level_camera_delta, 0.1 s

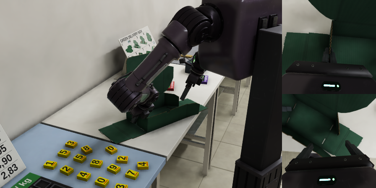R 222 678 1511, -37 93 7, 31 5 95, 110. L -29 756 1380, -32 85 42, 80 0 60, 2. Base. Camera 783, 0 41 91, 100 0 0

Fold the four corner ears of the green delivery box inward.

R521499501496469502500 L500506499500500500498 B500500500
